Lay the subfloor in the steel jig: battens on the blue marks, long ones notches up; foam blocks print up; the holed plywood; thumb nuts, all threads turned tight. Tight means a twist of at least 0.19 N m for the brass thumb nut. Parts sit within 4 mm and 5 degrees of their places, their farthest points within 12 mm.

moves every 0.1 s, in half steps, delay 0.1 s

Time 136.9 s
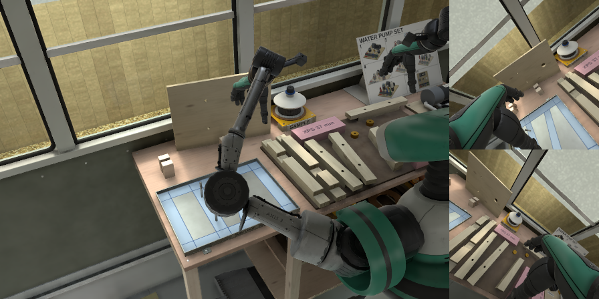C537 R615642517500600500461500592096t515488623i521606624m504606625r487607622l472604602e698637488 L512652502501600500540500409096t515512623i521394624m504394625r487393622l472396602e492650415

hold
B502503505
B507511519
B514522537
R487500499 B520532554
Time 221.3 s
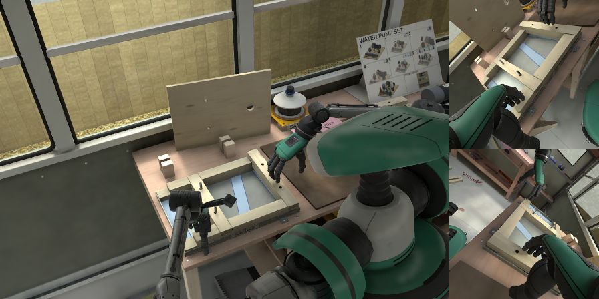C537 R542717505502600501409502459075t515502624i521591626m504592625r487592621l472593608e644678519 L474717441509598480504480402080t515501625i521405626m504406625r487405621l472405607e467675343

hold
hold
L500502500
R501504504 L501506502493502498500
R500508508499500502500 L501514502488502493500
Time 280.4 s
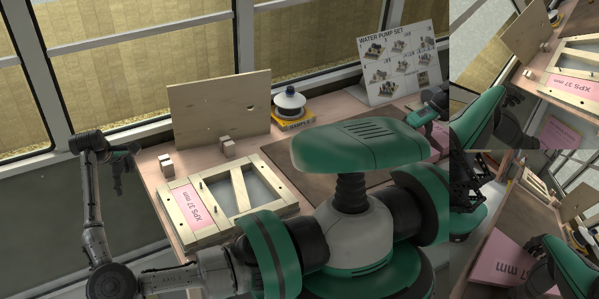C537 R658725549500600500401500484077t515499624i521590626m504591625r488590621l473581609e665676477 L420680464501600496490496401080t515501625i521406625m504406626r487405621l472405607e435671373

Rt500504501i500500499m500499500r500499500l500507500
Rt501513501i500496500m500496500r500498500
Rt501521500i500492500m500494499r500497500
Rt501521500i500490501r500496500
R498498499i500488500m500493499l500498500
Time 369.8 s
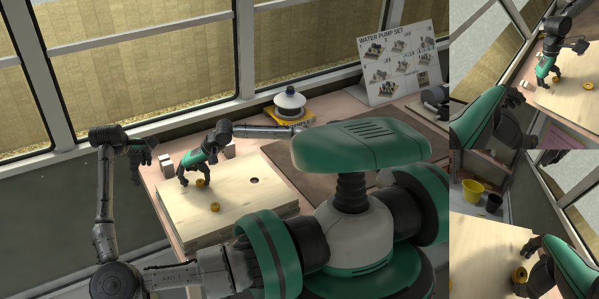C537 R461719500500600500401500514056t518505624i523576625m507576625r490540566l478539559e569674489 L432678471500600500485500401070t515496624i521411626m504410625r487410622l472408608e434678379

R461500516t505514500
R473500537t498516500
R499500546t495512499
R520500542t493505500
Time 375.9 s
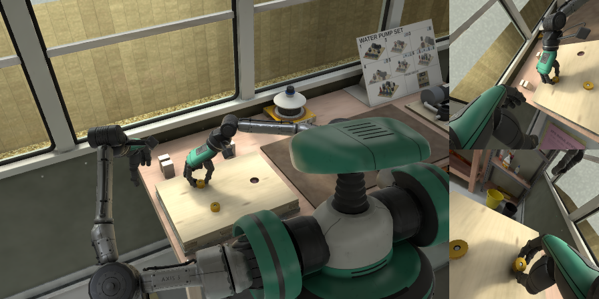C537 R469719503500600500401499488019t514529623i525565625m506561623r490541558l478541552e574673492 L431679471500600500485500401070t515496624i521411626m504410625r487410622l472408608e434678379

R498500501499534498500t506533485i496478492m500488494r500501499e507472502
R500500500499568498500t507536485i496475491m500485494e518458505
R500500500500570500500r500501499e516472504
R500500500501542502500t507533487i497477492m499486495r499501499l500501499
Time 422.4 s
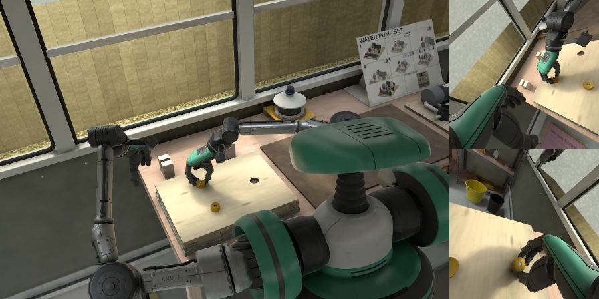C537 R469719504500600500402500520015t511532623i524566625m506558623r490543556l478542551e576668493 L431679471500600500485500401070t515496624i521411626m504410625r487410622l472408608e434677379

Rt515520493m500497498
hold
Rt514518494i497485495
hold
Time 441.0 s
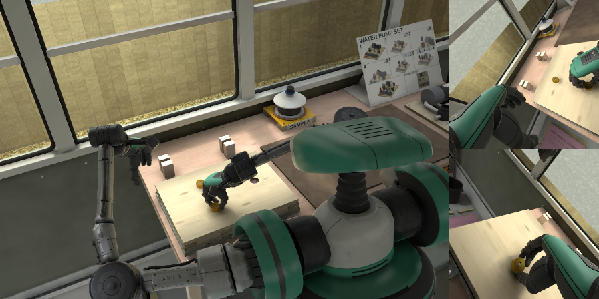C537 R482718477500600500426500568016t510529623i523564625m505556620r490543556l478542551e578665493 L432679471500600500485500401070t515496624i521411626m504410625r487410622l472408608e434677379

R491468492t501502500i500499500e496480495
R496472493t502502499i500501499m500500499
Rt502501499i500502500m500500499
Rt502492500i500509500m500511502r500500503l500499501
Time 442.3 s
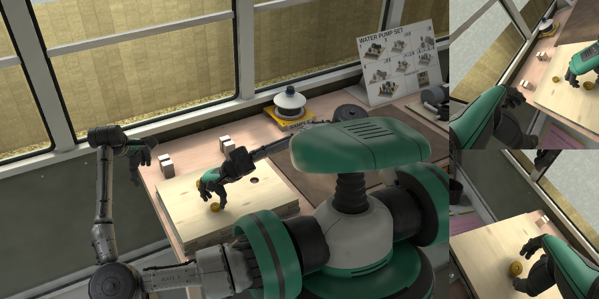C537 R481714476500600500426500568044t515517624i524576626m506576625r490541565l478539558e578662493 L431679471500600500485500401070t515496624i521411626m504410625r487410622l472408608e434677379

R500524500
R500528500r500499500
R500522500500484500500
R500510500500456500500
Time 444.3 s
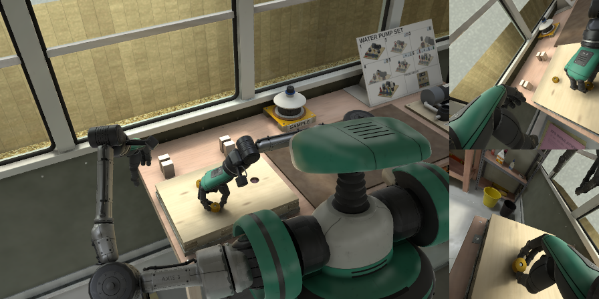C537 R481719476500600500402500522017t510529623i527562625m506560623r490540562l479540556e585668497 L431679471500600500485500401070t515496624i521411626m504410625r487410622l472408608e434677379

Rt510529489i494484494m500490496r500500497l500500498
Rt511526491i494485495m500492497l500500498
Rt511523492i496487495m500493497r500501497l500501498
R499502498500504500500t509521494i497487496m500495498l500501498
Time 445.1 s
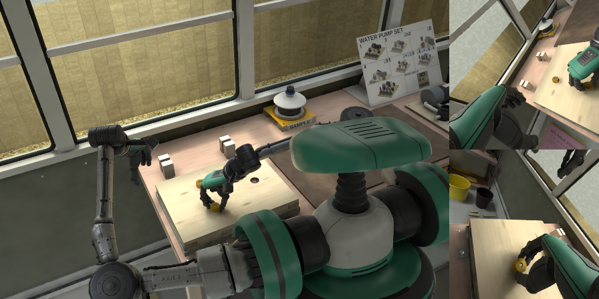C537 R481719476500600500414500550019t513527624i524564625m506559623r490541556l478541551e582666495 L431678471500600500485500401070t515496624i521411626m504410625r487410622l472408608e434677379

R498504499500504500500t509528490m500493497r499502499
hold
Rt509526492i498485495m500494498
hold
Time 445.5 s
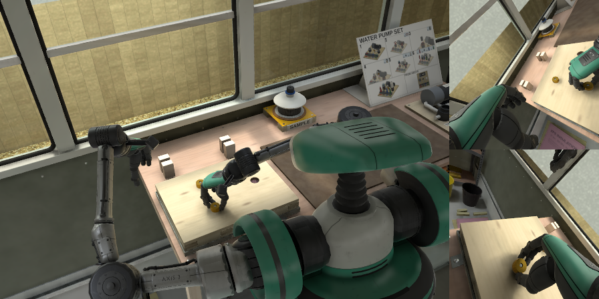C537 R481719476499600500414499552019t513527624i524563626m506559623r490543556l478542551e581666495 L432678471500600500485500401070t515496624i521411626m504410625r487410622l472408608e434677379

hold
R497504497499540498500
R496504495499574498500t508524492i497486495m500496498e445508474
R496504495500562500500
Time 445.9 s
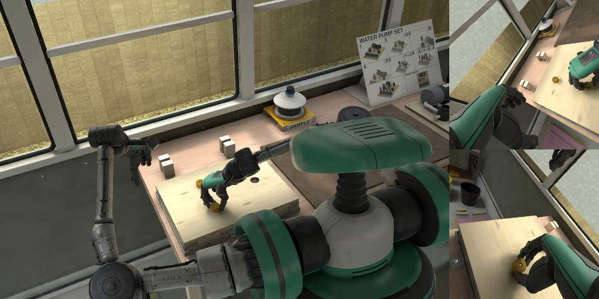C537 R481719476500600500429500571019t512527624i525563626m506559624r490543556l478542551e577666493 L432678471500600500485500401070t515496624i521411626m504410625r487410622l472408608e434677379

R494504495500528500500t510521494i497488496m500497499
Rt512522493i497487496m500495498
Rt514523493
hold
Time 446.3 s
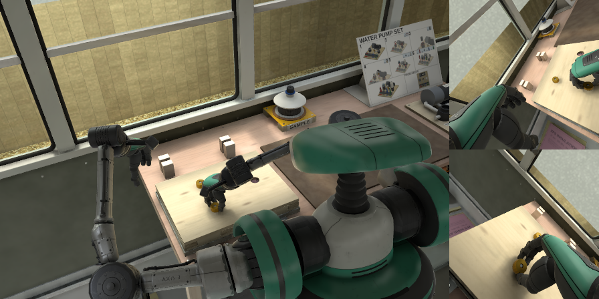C537 R481719476500600500438500579019t511527624i525563625m506560624r490543556l478542551e574667492 L432678471500600500485500401070t515496624i521411626m504410625r487410622l472408608e434678379

Rt507512497i498493498m500497499
Rt499500500i500500499m500500501
Rt500499500i500501500m500501500
R497504497t500499500i500502500m500502500
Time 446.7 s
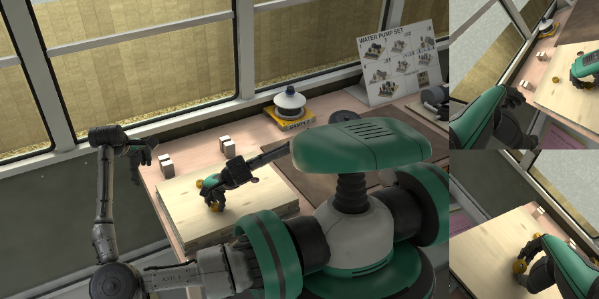C537 R481719476500600500438500579021t510526624i525563625m506560624r490543556l478542551e574667491 L431678471500600500485500401070t515496624i521411626m504410625r487410622l472408608e434678379

Rt501499500i500503500m500503499
Rt502498500i500504500m500503500
Rt504494500i500509500m500510500r500498504l501498502
Rt507494500i500509500m500508501r500499504l501497503
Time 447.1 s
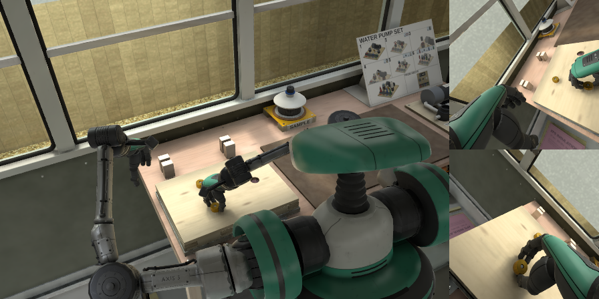C537 R481719476500600500438500579027t509524624i524567625m506565624r490542556l478541551e574667491 L431679471500600500485500401070t515496624i521411626m504410625r487410622l472408608e434678379

Rt508494501i499509500r500498507l501498505
Rt507496501m501502501
R500502500500480500500t506498501r500500504l500500503
R500504500499444498500t503501500r500500504l500500504
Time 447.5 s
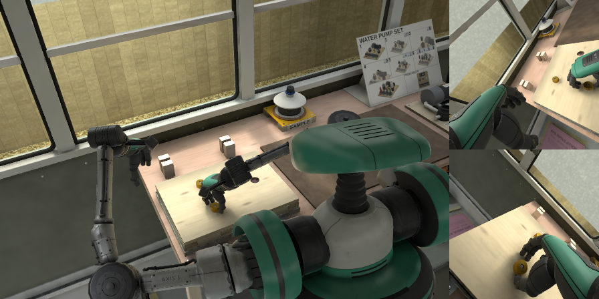C537 R481719476500600500432500573039t516520624i523576625m506571625r490541563l478539557e575667492 L431679471500600500485500401070t515496624i521411626m504410625r487410622l472408608e434678379

R499504498499414498500t501508499i500497500m500498499r500500502l500500502
R502502499500402500500t499515497i500493499m500494498r500500498l501501499e556522528
R502502499499400502500t500521495i500489499m499491497
R501502502499400502500l501501497
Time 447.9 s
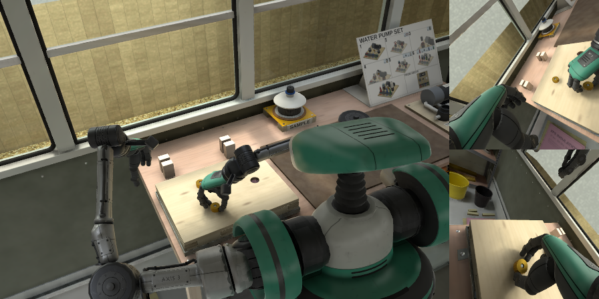C537 R481719475501600500403501524026t518527623i523570624m506566623r490541563l479540557e584671497 L431679471500600500485500401070t515496624i521411626m504410625r487410622l472408608e434678379

R498500507500400500500t497494501i501502501m500506502r500500502l500500502
R496498507500400500500t494491502i501505502m501508503r500500502l500500502
R495498504499420502500t496510498i500496500m500496500l500499502e481530491
R498500499497456503500t502531489i498485496m500484494r500500498l500500499
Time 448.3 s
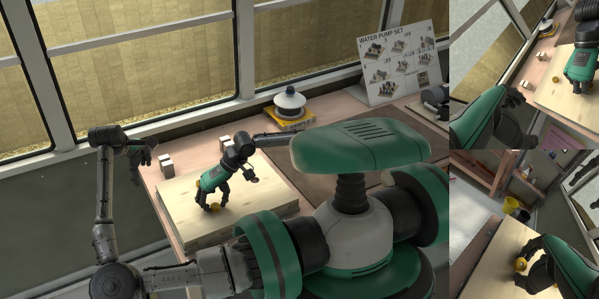C537 R481719476501600500408501462031t515524624i524570625m506570625r490541564l479540558e584678497 L431679471500600500485500401070t515496624i521411626m504410625r487410622l472408608e434678379

Rt505545479i497477492m499476490r500500497l501500498
Rm499484493l501501497
R499500498500520500500t506540480i497478492m499484493r500500497
R499500498501556498500l500500498
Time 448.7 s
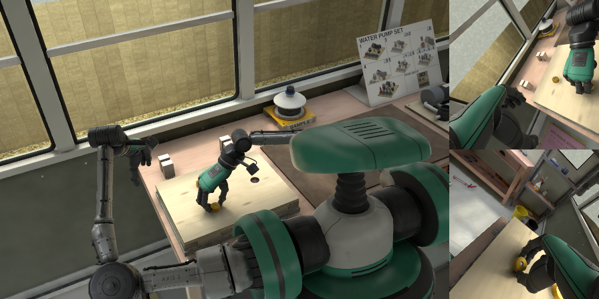C537 R481719476500600500407500464019t513530623i523567625m505561623r490541561l479540555e584679497 L431679471500600500485500401070t515496624i521411626m504410625r487410622l472408608e434677379

R499500498502566499500i498478492r500500497l500500498
R499500498500542500500l500500498
Rt509536483i498481493m500487494r500501497l500501498
Rt510534485i497482494l500501498
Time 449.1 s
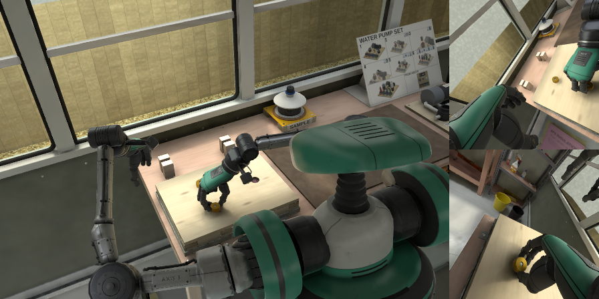C537 R481719476500600500401500488017t511531623i524566625m505560623r490541558l478541553e586674498 L431679471500600500485500401070t515496624i521411626m504410625r487410622l472408608e434677379

Rt510533485m500490495r500501498
R497500497500504500500t510531486i497483494m501491496r500501498l500501499
R497500497500528500500t510531487l500501499
R499500496500550500500t510530487r500501499
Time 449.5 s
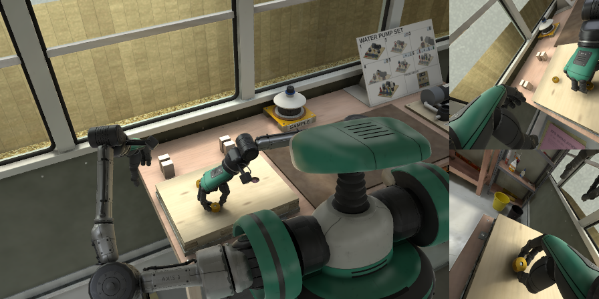C537 R481719476500600500400500495017t511531623i525566625m506560623r490542556l478542551e586674498 L431679471500600500485500401070t515496624i521411626m504410625r487410622l472408608e434677379

R499500496500542500500i497484495
Rt510529488m499492496
Rt511529488
hold
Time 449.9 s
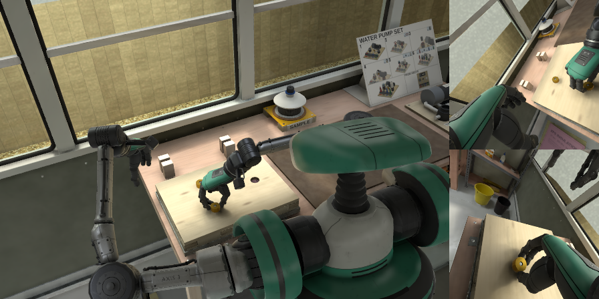C537 R481719476500600500401500513017t512531623i525566625m505559623r490543556l478542551e586671498 L431678471500600500485500401070t515496624i521411626m504410625r487410622l472408608e434677379

Rm500493497
R496500495500522500500
R496502495499558498500
R496502495500568500500e469472486
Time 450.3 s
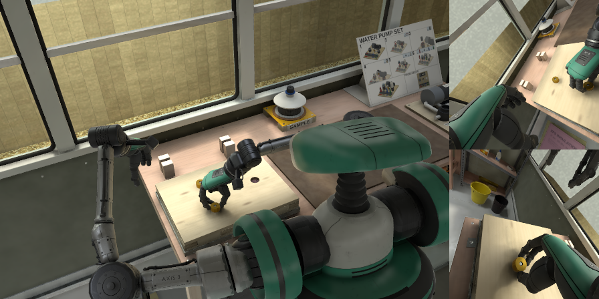C537 R481719476500600500404500529017t511531623i525566625m505559623r490543556l478542551e585670497 L432678471500600500485500401070t515496624i521411626m504410625r487410622l472408608e434677379

R494502495500544500500t513529488
hold
Rt517528488i496486495
hold
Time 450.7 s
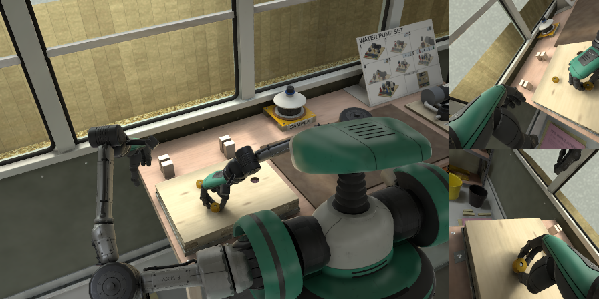C537 R481719476500600500411500546016t509531623i524565625m505559623r490543556l478542551e582667496 L432678471500600500485500401070t515496624i521411626m504410625r487410622l472408608e434678379

Rt514521493i497490497m500495498
Rt505507498i500496499m500499499
Rt499500500i501500500m500501500
Rt500499500i501501500m500502500
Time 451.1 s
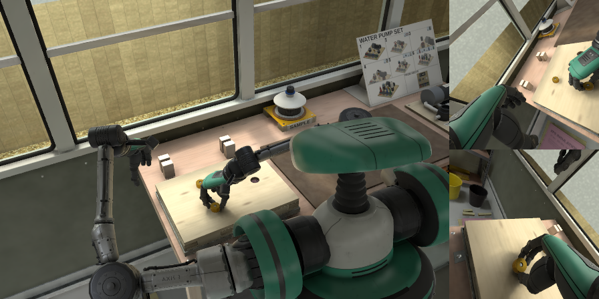C537 R481719476500600500411500546019t507528623i525564624m505560623r490543556l478542551e582667496 L431679471500600500485500401070t515496624i521411626m504410625r487410622l472408608e434678379

Rt501499500i501503500m500502500
Rt502499500i500504500m500503500
Rt503494500i500508501m500507501r500499502l500499501
Rt507493501i499510501m500508502r500497503l500500503
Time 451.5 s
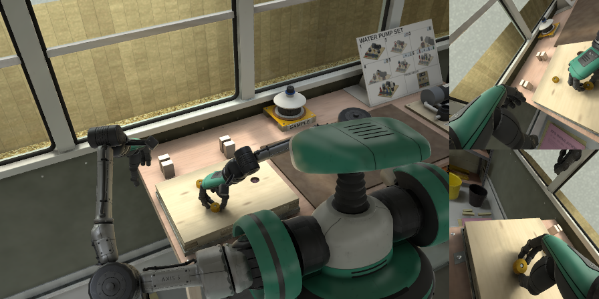C537 R481719476500600500411500546027t508525623i524568624m505566623r490542557l478542551e582667496 L431679471500600500485500401070t515496624i521411626m504410625r487410622l472408608e434678379

Rt509493501i499510501m501507502r500498506l500499504
Rt509496501i499510501r500499504l501498506
R500502500500496500500t507497501m501502501r500500503
R501502502500470500500t503500501i500502501m500502501r500500505l501498504
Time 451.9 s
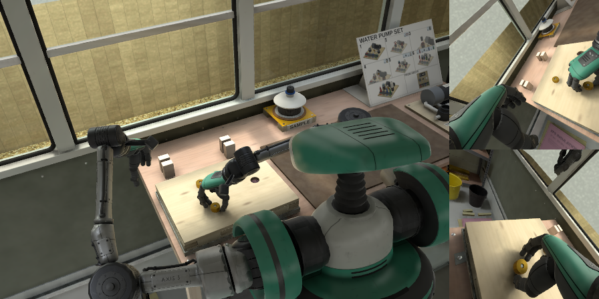C537 R481719476500600500410500544039t518519624i523577625m506571625r490540562l478539557e582667496 L431679471500600500485500401070t515496624i521411626m504410625r487410622l472408608e434678379

R501502502500444500500t499503500m500499500
R501502502500426500500t498511499i500494500m500496499r500500501l501500500
R500502500500422500500t499519496i500490498m500492497r500500497l501500498
R499502498500422500500t500519495i500488498m500492497e505528503
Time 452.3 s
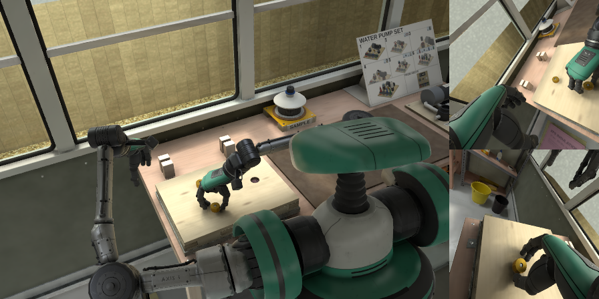C537 R481719476500600500400500503029t517526624i523573625m506567624r490540564l479539558e586672498 L431679471500600500485500401070t515496624i521411626m504410625r487410622l472408608e434678379

R498500501500428500500t498496500i501498500m500500501r500500502l500500502
R494498502499452502500t497496501i501503501m500504502
Rt499512497i499495499m500496499r500501502l500500501
R500500500500496500500t502531489i498486496m499487495r500500498l500500498
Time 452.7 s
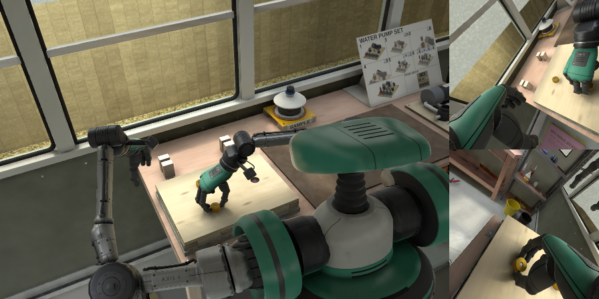C537 R481719476500600500405500469024t516527624i523568624m506564624r490540565l479539559e585676497 L431679471500600500485500401070t515496624i521411626m504410625r487410622l472408608e434678379

Rt505543480i498479493m499480491r500500497
Rt504540481m499485493r500500497l501500497
R498500499500506500500t504540480i498479493m500483492r500500497
R498500499500538500500m500484493r500500497l501501497
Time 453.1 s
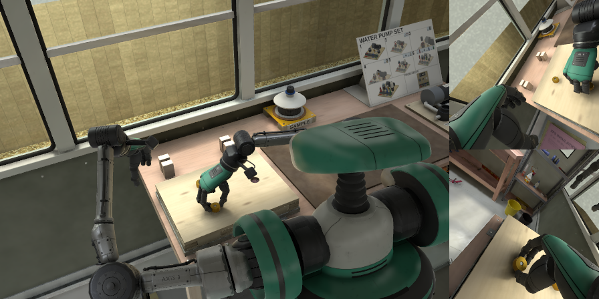C537 R481719476500600500404500470019t516530623i524567624m505560623r491540562l479539556e585676497 L431679471500600500485500401070t515496624i521411626m504410625r487410622l472408608e434678379

R499500496500566500500m500486494r500500497
R499500496500556500500r499500497l500500498
Rt508539481i496482494l500500498
R498500501500506500500t511537482i496483494m500486493r500501498
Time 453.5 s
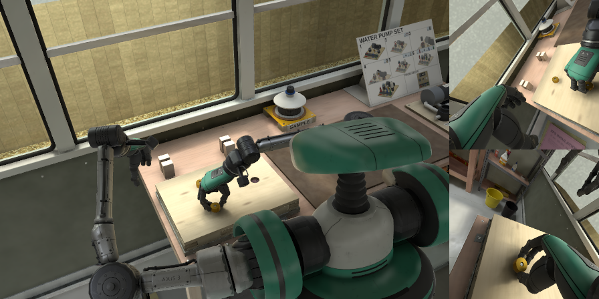C537 R481719476500600500400500502018t510530623i525565624m505561623r490540558l479540553e586671498 L431678470500600500485500401070t515496624i521411626m504410625r487410622l472408608e434678379

Rt512535484i496485495m500487494r500501498l500501498
Rt512533485m500488494
R498500501500510500500t512532486i496486495m500489495r499501499l500501499
R498500499500530500500t512531487l500501499
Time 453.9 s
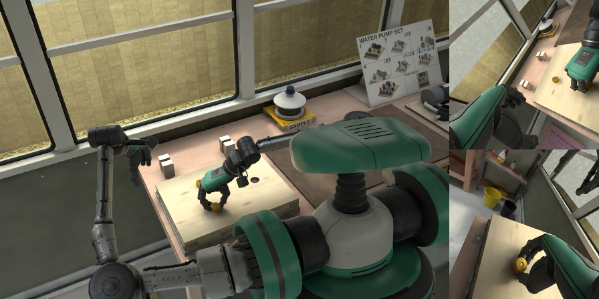C537 R481719476500600500400500504018t511530623i524565624m506561623r490541557l479541552e587671498 L431679471500600500485500401070t515496624i521411626m504410625r487410622l472408608e434678379

R498500499500534500500r500502499e490478495
R498500499500522500500t512531487
hold
hold
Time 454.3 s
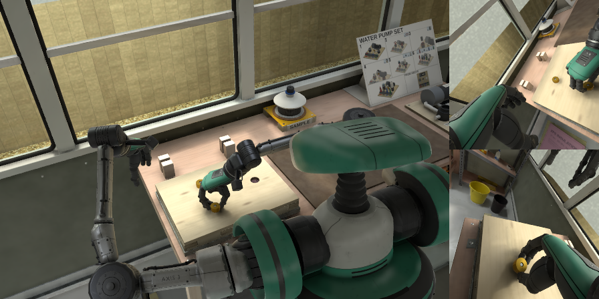C537 R481719476500600500402500519018t510530623i524565624m506561623r490543556l478541551e586668497 L431679471500600500485500401070t515496624i521411626m504410625r487410622l472408608e434677379

Rt515531487
R498500501500506500500
R498500499500522500500
R498502499500536500500t516531486
R498502499500530500500
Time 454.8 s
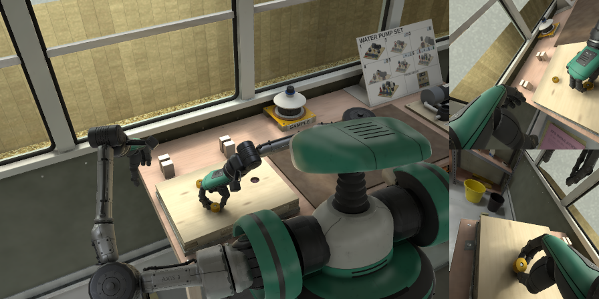C537 R481719477500600500406500533015t511531623i523565624m506557622r490543556l478541551e585667497 L432678471500600500485500401070t515496624i521411626m504410625r487410622l472408608e434677379

R496500495t516531486m499493497
Rt516532486i498484495
hold
hold
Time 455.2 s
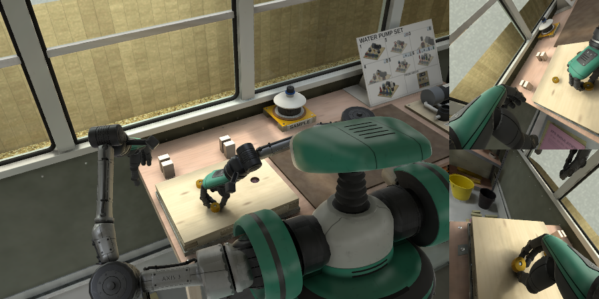C537 R482719477500600500406500535014t512531623i524565624m505556621r490543556l478541551e584667496 L432678471500600500485500401070t515496624i521411626m504410625r487410622l472408608e434677379

R494502493499538498500t517530486m501498499
R493502492499568498500t517527489i497485495m501500500l500501500
R493502492500558500500t517525489i497486495
R493502492501528502500t518525490
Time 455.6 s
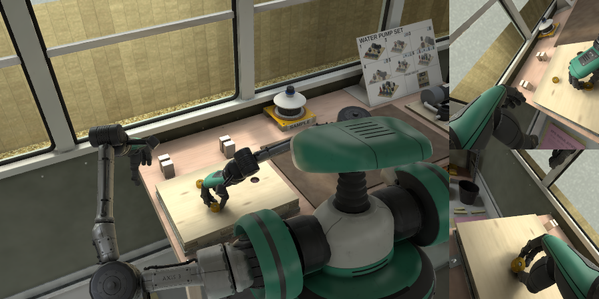C537 R482719477500600500422500563012t510533622i523564624m506556622r490543556l478542551e580665494 L432678471500600500485500401070t515496624i521411626m504410625r487410622l472408608e434677379

R491500490t507522492i499492498m500498499
hold
hold
R491492490t506511497i500495499e494488495
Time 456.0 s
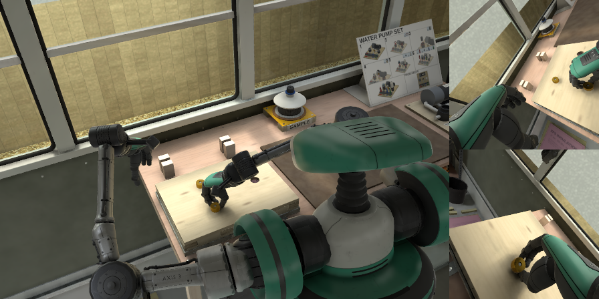C537 R482719477500600500424500565011t507534622i522564624m506555621r490543556l478542551e579665494 L432678471500600500485500401070t515496624i521411626m504410625r487410622l472408608e434677379

R491482490t502500500i501500500m500501500
R491472490i500499500m500500501
R493466490498498501500t503500500i500500499m500501500
R495474491t504501500i499501500
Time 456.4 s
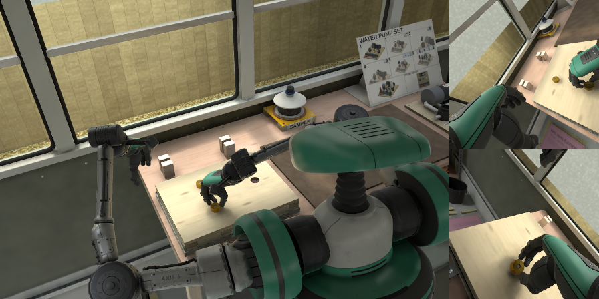C537 R481715476500600500423500564014t509532622i523564624m506557622r490543556l478542551e578663493 L431679471500600500485500401070t515496624i521411626m504410625r487410622l472408608e434677379

Rt502498500i500503500m500501499
Rt503490501i500510501m500512502r500497503l500499501
Rt504486502i501514501m500517503r500498506l501498505
Ri501511501m500515503r500499505l501498507
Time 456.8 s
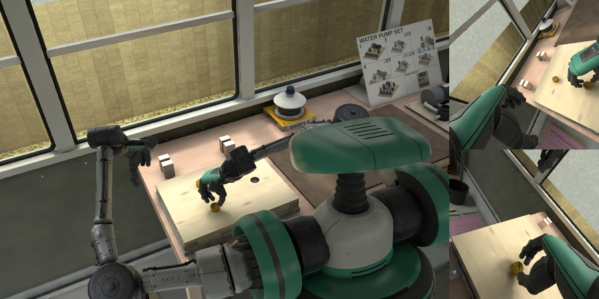C537 R480714476500600500423500564031t512524623i523573625m506567624r490540559l478541552e578662493 L431679471500600500485500401070t515496624i521411626m504410625r487410622l472408608e434677379

Rt503493501i501504501r500500503l501498505
Ri500499500r500500502l500500503
Ri500498500m500502500r500500502l500500502
Rr500500502l500500502
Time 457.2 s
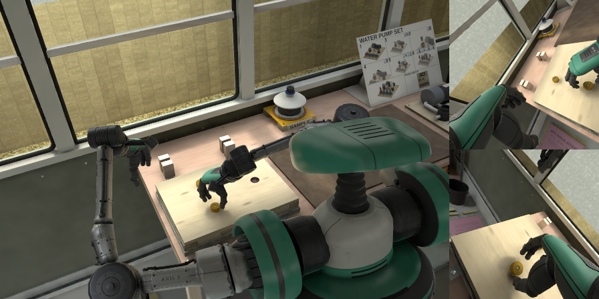C537 R481714476500600500423500564044t515517624i524577625m506576625r490541564l478540559e578662493 L431679471500600500485500401070t515496624i521411626m504410625r487410622l472408608e434677379

Rr500500502
R500510500r500500502
R500520500r500500502
R502526499
R500524500500496500500
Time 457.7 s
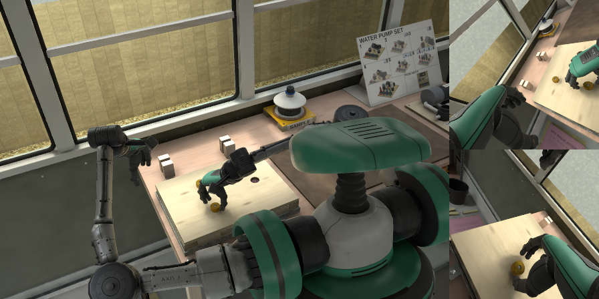C537 R481717476500600500423500564044t515517624i524577625m506576625r490541566l478539559e578664493 L431679471500600500485500401070t515496624i521411626m504410625r487410622l472408608e434677379

R501516502500472500500
R501506502500444500500e534512517
R502504501500426500500
R501504502500422500500
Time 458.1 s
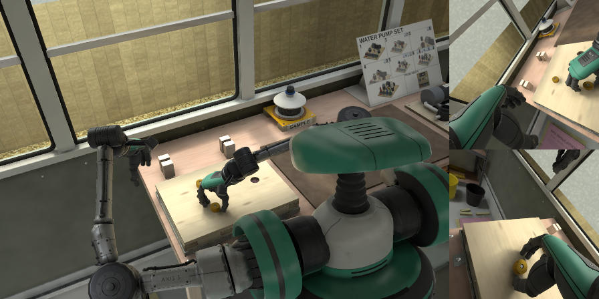C537 R481719476500600500405500531044t515517624i523577625m506576625r490541566l479539559e583666496 L431679471500600500485500401070t515496624i521411626m504410625r487410622l472408608e434678379

R500504500500422500500
R500502500500426500500t499503500i501497500m500498500
R500502500501452502500t500508500i500492500m500492500e507518504
R501502502499478502500t500512500i500488500m500488500
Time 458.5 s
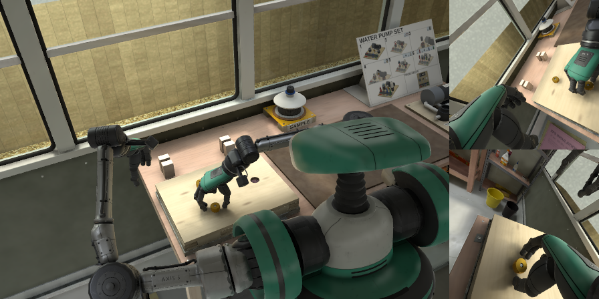C537 R481719476500600500400500492040t515518624i524574625m506574625r490541566l479539559e586672498 L431679471500600500485500401070t515496624i521411626m504410625r487410622l472408608e434678379

Rt500512500i500488500m500488500
Rt500512500i500495500m500495500
Rt500505500i500500499m500496500
Rt501516495i499491497m500494497r500500499l500500499
